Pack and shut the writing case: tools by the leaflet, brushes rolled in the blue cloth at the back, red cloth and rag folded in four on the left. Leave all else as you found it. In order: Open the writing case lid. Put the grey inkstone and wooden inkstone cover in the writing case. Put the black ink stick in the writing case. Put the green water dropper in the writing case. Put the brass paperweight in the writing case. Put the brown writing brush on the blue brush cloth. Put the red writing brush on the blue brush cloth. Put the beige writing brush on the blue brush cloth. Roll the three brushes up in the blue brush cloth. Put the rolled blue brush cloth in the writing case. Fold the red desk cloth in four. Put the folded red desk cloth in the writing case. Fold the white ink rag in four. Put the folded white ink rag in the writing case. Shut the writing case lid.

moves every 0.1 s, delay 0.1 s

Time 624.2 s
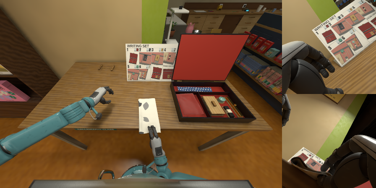C549 R513633304479530593499405531006t516535625i521557626m504555626e584607236 L453608344527585545483550415035t515478624i521429626m504428625e381578253 E500549

Rt500505499i500494499m500494499
R500500500t499506499i500493498m500495499
Rt499508499
Rt500506499i499496499
Rt500511497i498493498m501495498
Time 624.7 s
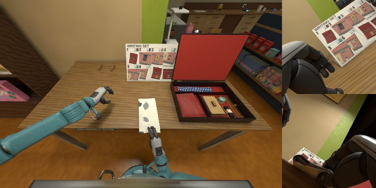C549 R513633304479530593499405531000t515537625i522551626m504549626e584607236 L453608344527585545483550415035t515478624i521429626m504428625e381578253 E500549

Rt500509497i499493498
Rt500510497
hold
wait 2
R500495503497500499500
R500490506493500499500
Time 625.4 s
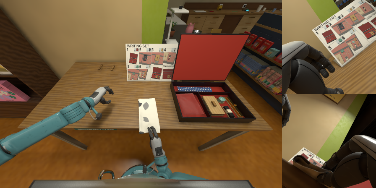C549 R513633304479530593499405531000t515537626i522550626m504549627e584607236 L453608344527585545483550415035t515478624i521429626m504428625e381578253 E500549

R500485510490500500500t500512497i499494498e513495503
R500483512488500500500t500511497
R500480514487500499500
R500480514486500499500
R499480515486500500500
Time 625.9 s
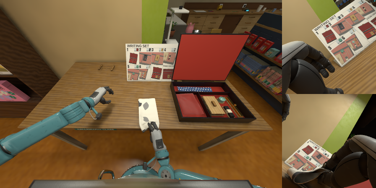C549 R513626309479547586498412548000t515537626i522550626m504549627e591604236 L453608344527585545483550415035t515478624i521429626m504428625e381578253 E500549

R499480516485500500500
R499480517485500499500
R499482518484500499500
R499485519484500500500
R499488520483500500500
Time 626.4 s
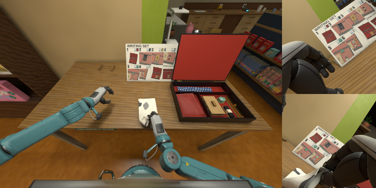C549 R513617317480569569497429570000t515537626i522550626m504549627e592603240 L453608344527585545483550415035t515478624i521429626m504428625e381578253 E500549

R499489521482500499500e493496532
R499491522482500499500e492494536
R499493522482499499500t500512497
R499495522482500499500t500511497
R499497523483500499500
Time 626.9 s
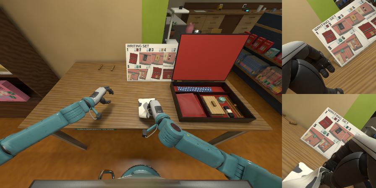C549 R512612327481588544497454589000t515537626i522550626m504549627e588601256 L453608344527585545483550415035t515478624i521429626m504428625e381578253 E500549

R499500523483500499500
R499502524482500499500
R498504524482500500500
R498505524483500500500t501513496i498493497m500495497
R499507523483500499500t501512497i499494498
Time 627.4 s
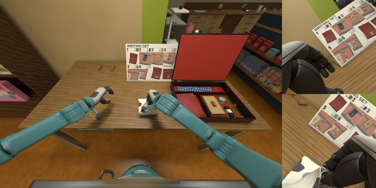C549 R512613339482597514496485599000t515537626i522550626m504549627e580596272 L453608344527585545483550415035t515478624i521429626m504428625e381578253 E500549

R500510522483500499500t501513496i499493497
R499512521484500500500t501514496i499491497
R499513518487500500500t501512496i499492497
R499513515489500499500t501513496
R500511512492500499500t501512496
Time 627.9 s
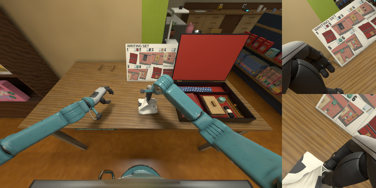C549 R511618349483597485496515599000t515538626i522551626m504549626e571589283 L453608344527585545483550415035t515478624i521429626m504428625e381578253 E500549

R500508509494500500500t500511497i498493498
R500505504t500510497m500496498
hold
hold
hold
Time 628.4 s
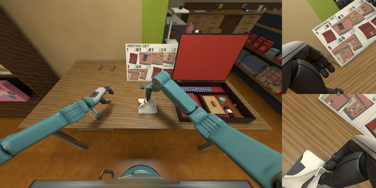C549 R511622352483596475496524597000t515537626i521550625m503548626e568587287 L453608344527585545483550415035t515478624i521429626m504428625e381578253 E500549

hold
hold
hold
hold
hold
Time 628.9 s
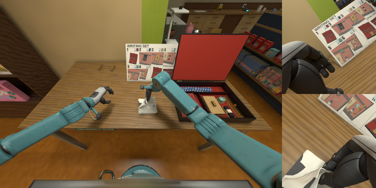C549 R511622352483596476496524597000t515537626i521550625m503548626e568587287 L453608344527585545483550415035t515478624i521429626m504428625e381578253 E500549

hold
hold
hold
hold
L501500500i500501500
L506503497501501500500t500495500i500506500m500505500
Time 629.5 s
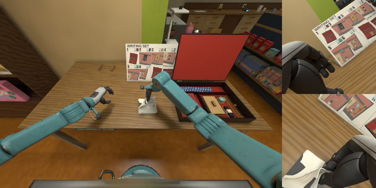C549 R511622352483596476496524597000t515537626i521550625m503548626e568587286 L453608344527585545483550415035t515478624i521429626m504428625e381578253 E500549

L512506492502502500500
L517509488502503499500i500506500m500505500
L521510487503504499500t500496500i500506500m500505500
L524511486503505499500t500496500i500506500m500505500
L526512486503505499500t500496500i500506500m500505500
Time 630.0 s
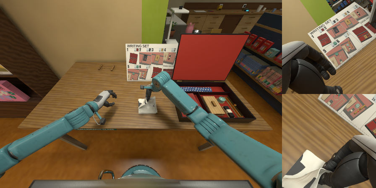C549 R511622352483596476496524597000t515537626i521550625m503548626e568587287 L460612340529583547480553418023t515473624i521436626m504434625e384583251 E500549

L527513486504505499500t500496500i500506500m500505500
L528513487504505499500t500496500m500505500
L529511488503506499500t500496500m500505500
L529511489503506499500t500496500
L529511490503506499500t500496500
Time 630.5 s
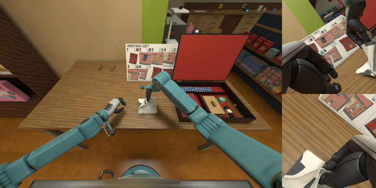C549 R511622352483596476496524597000t515537626i521550625m503548626e568587287 L474618333535580549474559423009t516467624i521444626m504442625e392593247 E500549

L529510490503506499500t500497499i499502499e517512498
L530510491503506499500t499499500i500500499e517511500
L530510493503506499500t499499500i500499500
L528508498502506498500
L525506502502505498500
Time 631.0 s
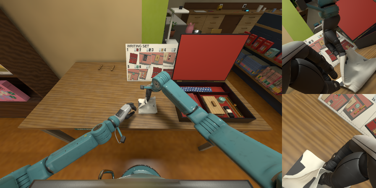C549 R511622352483596476496524597000t515537626i521550625m503548626e568587287 L490623328542576549467563430004t515464624i521444625m504444625e402600246 E500549

L519504506502504499500
L513502507
L507501505500501500500
L503500501500501500500
L500500500
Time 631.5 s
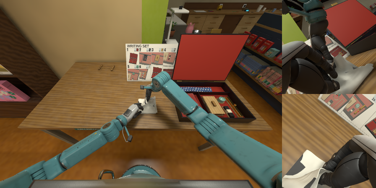C549 R511622352483596476496524597000t515537626i521550625m503548626e568587286 L500625330546574548464565434004t515463624i521443626m504444625e409602249 E500549

hold
hold
Le494496507
Le490491515
Le489489518
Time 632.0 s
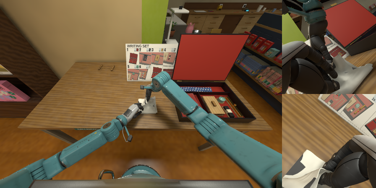C549 R511622352483596476496524597000t515537626i521550625m503548626e568587287 L500625330546574548463566434004t515463624i521443626m504444625e408602250 E500549

Le489487519
L501500499500499500500e493490516
L504501499502496499500e503500504
L509501498503494498500e514511491
L512500497504492498500e523517484
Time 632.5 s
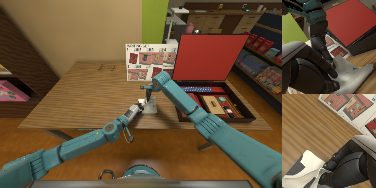C549 R511622352483596476496524597000t515537626i521550625m503548626e568587286 L501625330545573551466567434004t515463624i521443626m504444625e405597258 E500549

L514500498505490498500e528518482
L516501499506489498500e532518482
L517501499506489498500e533516484
L517501500505490498500
L516500502505491499500
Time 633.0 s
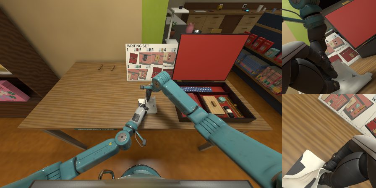C549 R511622352483596476496524597000t515537626i521550625m503548626e568587286 L508625330537566565481574436004t515463624i521443626m504444625e419606249 E500549

L516500505504492499500
L514500507504493499500
L509500511503494500500
L505499514501495500500
L502498516500496500500
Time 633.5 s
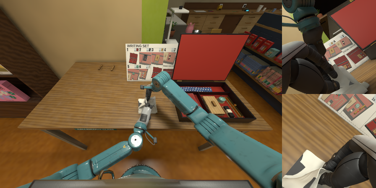C549 R511622352483596476496524597000t515537626i521550625m503548626e568587287 L515625334529561574490579439004t515463624i521443626m504444625e434609248 E500549

L499498515
L493497511500500500500
L487497506499501500500
L484497503499502500500
L484497503499502500500
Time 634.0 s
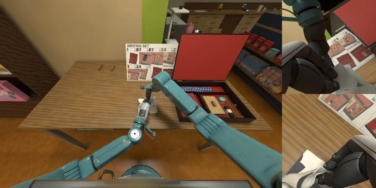C549 R511622352483596476496524597000t515537626i521550625m503548626e568587287 L512623340528561574491578438004t515463624i521443626m504444625e435608251 E500549

L484497504498503500500
L485496505497504500500
L486496505497504501500
L488496505498504501500
L491497504498503500500
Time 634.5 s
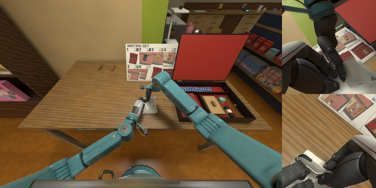C549 R511622352483596476496524597000t515537626i521550625m503548626e568587286 L504622342532565569487575436004t515463624i521443626m504444625e425607252 E500549

L493498503498502500500
hold
hold
hold
R500502502499500500500 L499500502
R500504503497500500500 L497502504499501500500
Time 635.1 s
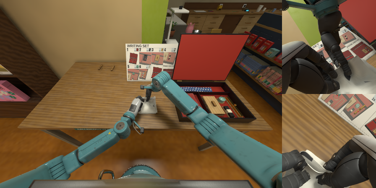C549 R511622352483596476496524597000t515537626i521550625m503548626e568587287 L502621343533566567485574435004t515463624i521443626m504444625e421605254 E500549

R499506505496500500500 L495503506499502500500
R499507505496500499500 L495504507499503501500
R500508506496500499500 L495505508498503501500
R500508506496500500500 L496505508498503500500
R500509506496500500500 L496505508498503501500
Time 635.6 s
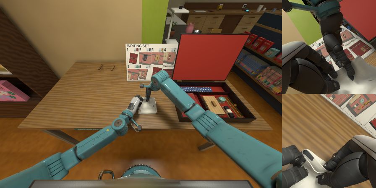C549 R511625354484594470496530595000t515537626i521550625m503548626e565584289 L500623346535568565482573434004t515463624i521443626m504444625e419604256 E500549

R500509506497500500500 L496505508497503501500
R500508506497500500500 L496505508497503501500
R499508505497500500500 L497505508497503501500
R500506504 L498504506
R500504503499500500500 L498502504499501500500
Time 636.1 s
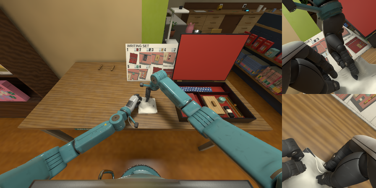C549 R511630357484592463496537593000t515537626i521550625m503548626e560582291 L498626350538571559477569431004t515463624i521443626m504444625e416601261 E500549

L499501502
hold
R500501500
L500500500
hold
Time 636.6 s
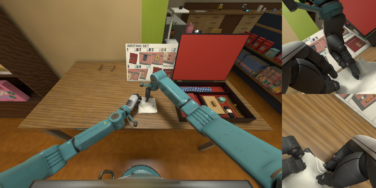C549 R511631358484591462496537593000t515537626i521550625m503548626e560581292 L497626351538572558477569431004t515463624i521443626m504444625e416601262 E500549

hold
R500499500502500500500t501509497i500496499m501498499
R500498501504500500500t501503498i500503500m501505499
R500498501505500500500t500496499i500511501m501513500
R500498501504500500500t500493499i500512500m500513499
R500499500503500500500t500492499i500511499m500511500
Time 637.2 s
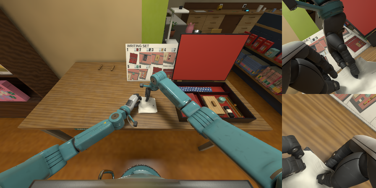C549 R511630358484593467496533594001t515538625i521554626m504553625e561582291 L497626351538572558477569431004t515463624i521443626m504444625e416601262 E500549

R500499500t500495500i500505499
Rt500498500
hold
hold
R500500502502500500500 L497495500499500500500
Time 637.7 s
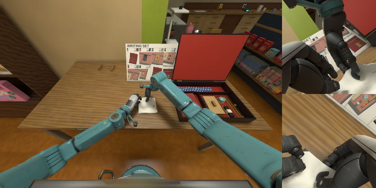C549 R511630358484594469496531595019t515530624i521563625m504564625e562583290 L497626351538572558477569431004t515463624i521443626m504444625e416601262 E500549

R501500503504500500500 L494489500498500501500
R502500504506500501500e508502497 L490486500498500501500
R501500505508500501500 L486487498497500501500
R502500505509500500500 L482488496497499501500
R501500505509500500500 L480489494497498501500
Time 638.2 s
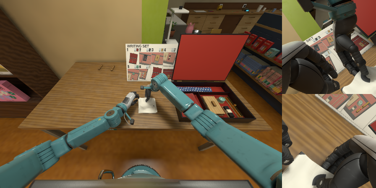C549 R511630361483596479496521598019t515530624i521563625m504564625e564584289 L492621350537574556476566428004t515463624i521443626m504444625e409597265 E500549

R501499506509500501500 L479490493497498501500
R502499506509500501500 L478491492497499501500
R503500506510500500500 L477493492497498501500
R503500507510500500500 L477493493497497501500e479487496
R503500507510500501500 L477493493496496501500
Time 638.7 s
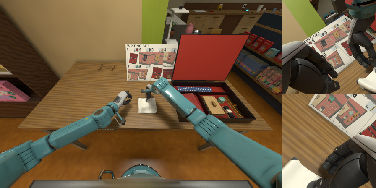C549 R512630365483598496495503600019t515530624i521563625m504564625e567588286 L480616346534578553478561424004t515463624i521443626m504444625e398591263 E500549

R503500507509500501500 L477493493496496501500
R502500506509500501500 L477494493496496501500
R501499505510500500500 L477495492496496501500
R500497504510500500500 L477495493496497501500
R500494504509500501500 L477495493496497501500
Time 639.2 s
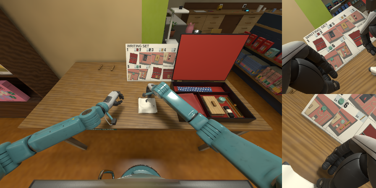C549 R513629369482598513495486599019t515530624i521563625m504564625e570591282 L468613342529582549482555419004t515463624i521443626m504444625e388584260 E500549

R500492503508500501500 L479496494497496500500
R500490502507501500500 L481497494497496500500
R500491501505501500500 L484498495
R500494500504500500500 L488499496498499501500e491489498
R500497500 L494500498499499501500
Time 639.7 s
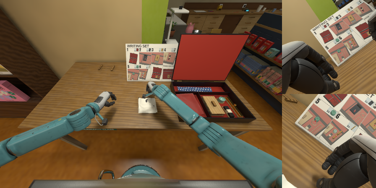C549 R513625370482595525496474596019t515530624i521563625m504564625e571593280 L458611339526585546486551415004t515463624i521443626m504444625e381578256 E500549

hold
R500499501
hold
R500500500
hold
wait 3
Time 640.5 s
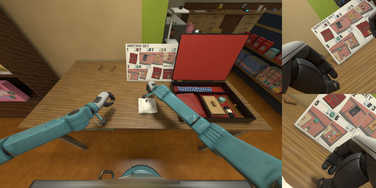C549 R513624370482595526496473596019t515530624i521563625m504564625e572593279 L457611339525585546486550415004t515463624i521443626m504444625e380576256 E500549

R500497496503501500500t500494500i500506500m500506500
R500494491506502500500t500492500i500509500m500508500
R500492487509502500500
R499493484511502500500e506511481
R499495480512503500500i500501500e506513477
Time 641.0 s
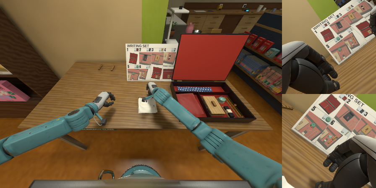C549 R513621367482592536498463593033t515523624i521572625m504571625e573596275 L457611339525585546486550415004t515463624i521443626m504444625e380576256 E500549

R499498477512503501500
R498500477511501500500
R497502478509500500500
R497504478508500500500
R498506478508500500500
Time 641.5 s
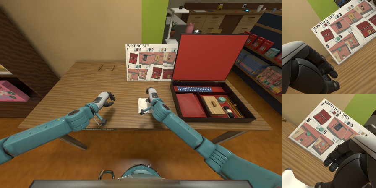C549 R512621356483583553501446584035t515522624i521572625m504572625e575603262 L457611339525585546486550415004t515463624i521443626m504444625e380576256 E500549

R498508479509500500500
R498511481509500500500
R498514487506500500500
R500516493503500500500e499502491
R500514498
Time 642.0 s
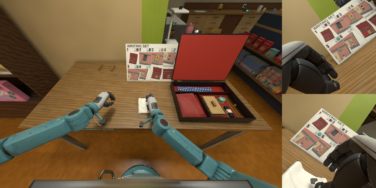C549 R511626347483575564501435576035t515522624i521572625m504572625e574608249 L457611339525585546486550415004t515463624i521443626m504444625e380576256 E500549

R500511499
R500506500
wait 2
Rt500499500
hold
R501500501t500498500
hold
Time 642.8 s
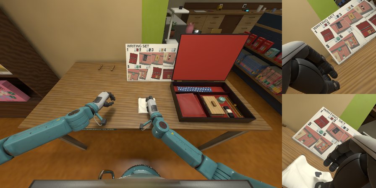C549 R511630346483575564501435576034t515523624i521572625m504572625e574608247 L457611339525585546486550415004t515463624i521443626m504444625e380576256 E500549

hold
hold
R500500496
R500500491
R500500486
R500501483t500498501
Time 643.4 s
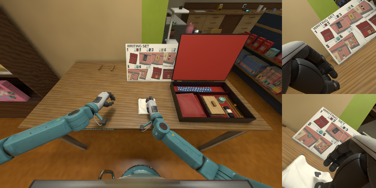C549 R512629344483575564501435576035t515522624i521572625m504572625e574608246 L457611339525585546486550415004t515463624i521443626m504444625e380576256 E500549

R500501481
R501500480
R501500480
R500500480
R500501480e505500486
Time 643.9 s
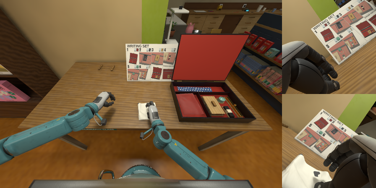C549 R512629334483575564501435576035t515522625i521572625m504572625e576609238 L457611339525585546486550415004t515463624i521443626m504444625e380576256 E500549

R500501480e506500487
R501500480e505499486
R501500480e504499485
R500500480e504498485
R500501480t499498499e504498486
